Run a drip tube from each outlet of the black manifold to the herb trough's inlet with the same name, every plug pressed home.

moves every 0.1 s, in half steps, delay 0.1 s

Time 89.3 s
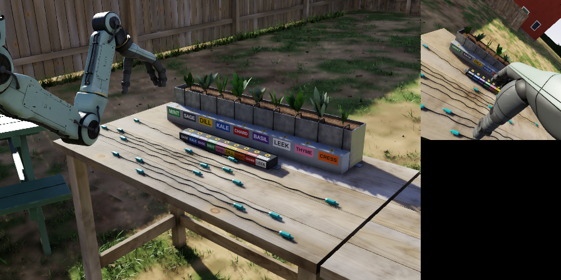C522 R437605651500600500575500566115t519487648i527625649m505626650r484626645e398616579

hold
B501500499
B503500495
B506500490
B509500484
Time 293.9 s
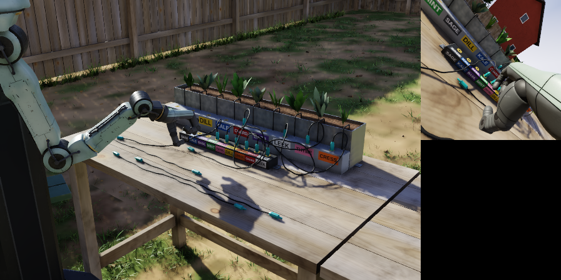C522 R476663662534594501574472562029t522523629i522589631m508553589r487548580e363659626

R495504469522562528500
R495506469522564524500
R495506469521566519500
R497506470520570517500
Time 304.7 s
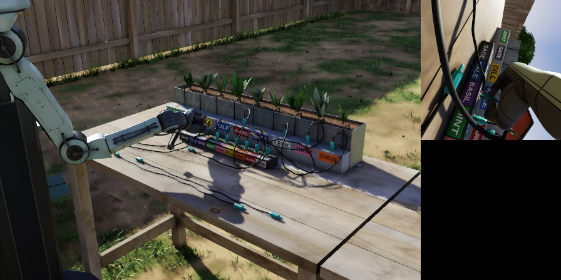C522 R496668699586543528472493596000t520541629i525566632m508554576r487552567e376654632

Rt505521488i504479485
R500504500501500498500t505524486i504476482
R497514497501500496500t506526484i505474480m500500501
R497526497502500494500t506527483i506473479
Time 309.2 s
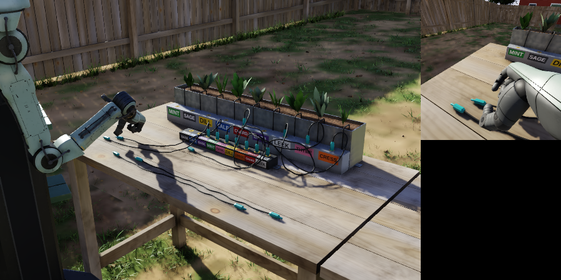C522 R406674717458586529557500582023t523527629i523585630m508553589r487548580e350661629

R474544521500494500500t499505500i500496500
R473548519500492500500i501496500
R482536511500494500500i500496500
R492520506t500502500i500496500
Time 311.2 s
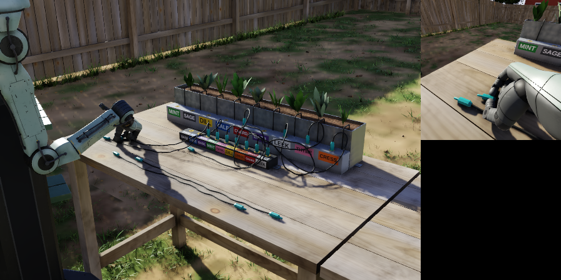C522 R401684721456586527553500585001t522540629i525566631m508553583r487548574e347661628

R499486502t501511495m500500496r500501497
R499474502m500500496r500501497
R501456504499498496500m500500497r500501497
R502436513501494490500m500501497
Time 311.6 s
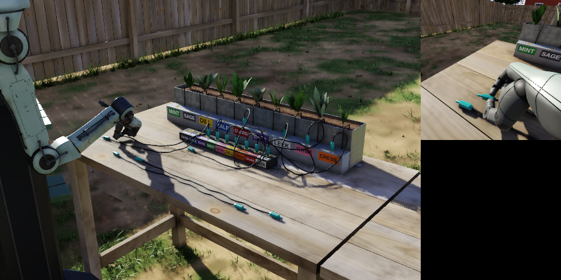C522 R401679721457586527553500585000t522540629i525566631m508553578r487549570e348661629

R505416525502490482500t501512495i502489494r500501498
R505400535502486473500t502514493i503487492r500502499
R507392544502482467500t502516492i503485491r500502499
R511392550501480463500
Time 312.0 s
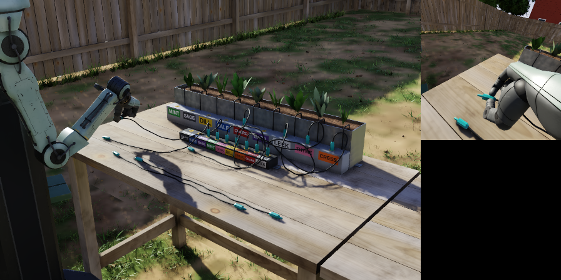C522 R402660727470592525544490589000t522540629i525566631m508554576r487551568e355659635

R518396556503478459500t502513494i503487493r500500499
R524404564504474455500t501511495i501490494
R531410569503472451500t502512495i502489494
R536416572504472447500t502514493i503487492
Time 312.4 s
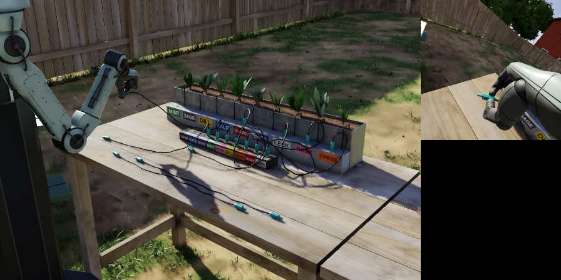C522 R408637740497597524521477595001t522540629i525566631m508554576r487552567e367653652

R539426574506472443500t502516492i503485491
R545436575504470440500t503518490i503483489
R554452574505468439500t503520489i504482488
R561470572506468437500t503522488i504480487
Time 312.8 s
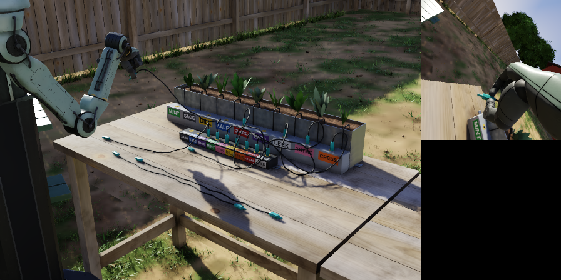C522 R419621757533589530487473595000t522540629i525566631m508554576r487552567e374644667

R567488566508468437500
R571508552506468441500
R575530535506472449500i504480486
R576558512504478461500
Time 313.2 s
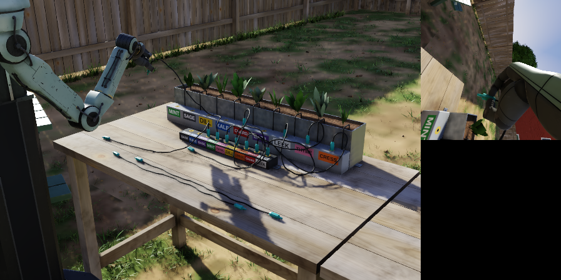C522 R435619772560566544454484587000t522541629i525566631m508554576r487552567e378639671

R576582493503484472500
R573592481504490480500
R567594482505494485500
R557588491503498490500
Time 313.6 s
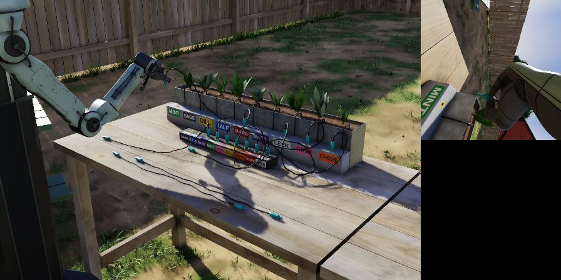C522 R452635771567552553442493581000t522541629i525566631m508554576r487552567e380642665

R544576501502500494500
R527560507
R515546507
R508530502
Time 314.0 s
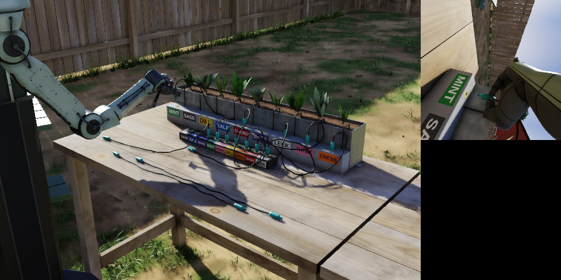C522 R460650772569549554441494581000t522541629i525566631m508554576r487552567e381643662

R503516499t502517491i503484490m500501499
R499506497t502513493i503487492m500501498r500501499
R498502499t501510495i501490494
Ri502490494m500499500
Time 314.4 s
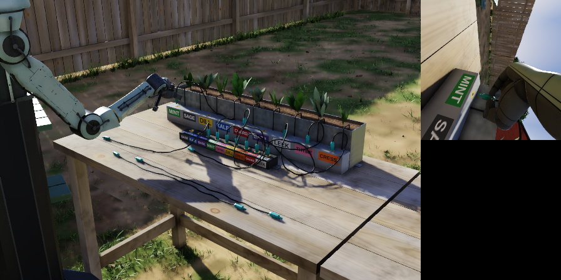C522 R461653772569549554441494581001t522541629i525566631m508555574r487552566e381643661

Rr500500501
hold
R499504497502500492500
R497512495507500483500
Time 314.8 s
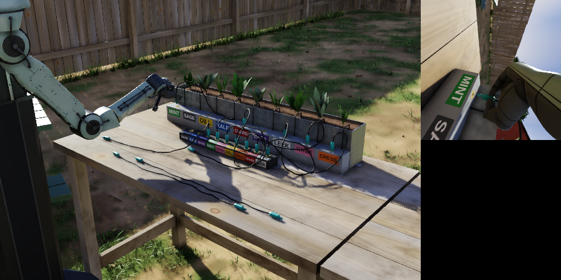C522 R461653772569548554441494581000t522540629i525566631m508554575r487553567e381643661

R497516495507500485500t501512495i502489494m500500501r500499500
R499514497504500493500t501511495i502490494
R500512500
R500512500
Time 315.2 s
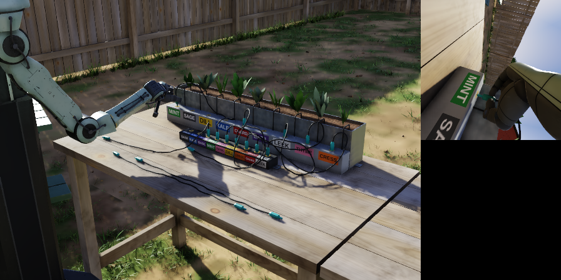C522 R461656772573540556441496581000t522540629i525566631m508554575r487552567e378646659

R500508500t502511495
hold
Rt503513494i503487493
Rt502516492i503485491
